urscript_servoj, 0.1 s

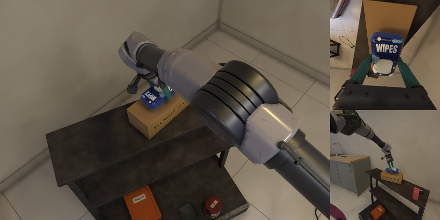R joints -49 67 -22 56 -16 68 65, 863 338 123, 22 -22 -95, 71 71 0, 69. Camera 227 314 871, 59 1 -80, -2 -100 -3
servoj([-0.8555, 1.1624, -0.3857, 0.9728, -0.2753, 1.1797, 1.1405])
rq_move(34)

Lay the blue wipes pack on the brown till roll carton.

servoj([-0.8550, 1.1631, -0.3858, 0.9699, -0.2767, 1.1836, 1.1385])
rq_move(65)
